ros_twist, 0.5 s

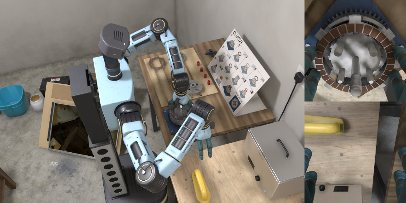R 340 -360 252, 0 0 -100, 0 100 0, 112, tips 19 -66 131, 19 66 131, -19 66 131, -19 -66 131. L 352 -39 91, -1 0 -100, 71 -71 0, 100, tips 19 57 131, 19 -59 132, -19 -58 132, -19 58 132. Base. Camera 70 -996 1335, 9 64 -76, 97 -23 -8

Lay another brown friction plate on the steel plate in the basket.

right_twist: {linear: {x: 0.000, y: 0.000, z: 0.000}, angular: {x: 0.00, y: 0.00, z: 0.00}}
right_gripper: {position: 0.112}
right_thumb: {thumb_x: 0.000, thumb_y: 0.000, thumb_z: 0.000}
right_index: {index_x: 0.000, index_y: 0.000, index_z: 0.000}
right_middle: {middle_x: 0.000, middle_y: 0.000, middle_z: 0.000}
right_ring: {ring_x: 0.000, ring_y: 0.000, ring_z: 0.000}
left_twist: {linear: {x: 0.001, y: -0.001, z: -0.007}, angular: {x: 0.00, y: 0.00, z: 0.00}}
left_gripper: {position: 0.103}
left_thumb: {thumb_x: 0.000, thumb_y: 0.016, thumb_z: -0.002}
left_index: {index_x: 0.000, index_y: -0.022, index_z: -0.004}
left_middle: {middle_x: 0.000, middle_y: -0.022, middle_z: -0.004}
left_ring: {ring_x: 0.000, ring_y: 0.020, ring_z: -0.004}
cmd_vel: {linear: {x: 0.000, y: 0.000}, angular: {z: 0.000}}
